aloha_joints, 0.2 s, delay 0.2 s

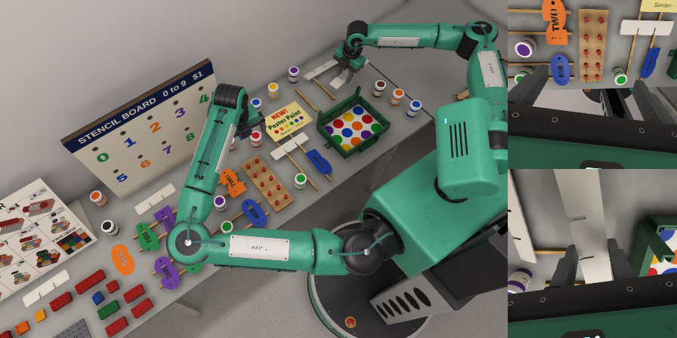R joints 90 44 -94 90 -88 82 -55, 650 -244 87, 2 7 -100, -98 -19 -3, 39. L joints 108 56 -89 107 110 -99 46, 529 279 276, -5 -10 -99, -12 -99 11, 110. Torso joints 569. Base. Camera 3 526 1221, 40 -20 -89, -55 -83 -7
[1.879, 0.983, -1.549, 1.864, 1.916, -1.731, 0.804, 1.00, 1.566, 0.762, -1.645, 1.569, -1.539, 1.428, -0.964, 0.35, 0.569, 0.000, 0.000, 0.000]

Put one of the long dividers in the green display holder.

[1.790, 0.767, -1.532, 1.702, 2.007, -1.612, 0.651, 0.56, 1.591, 0.798, -1.589, 1.786, -1.639, 1.278, -0.918, 0.26, 0.569, 0.000, 0.000, 0.001]
